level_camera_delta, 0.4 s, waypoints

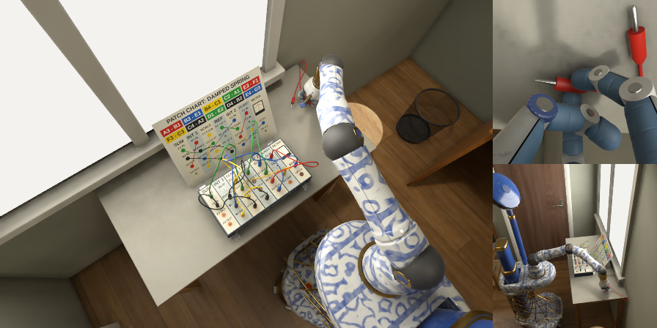R 255 983 662, -6 98 17, -36 -18 92, 17, tips 0 28 102, 9 0 143, -12 4 144. Base. Camera 995, 1 93 37, 100 -1 0

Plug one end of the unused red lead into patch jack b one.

R500480494498500500484t500500500i486497493m515494493 B500500500
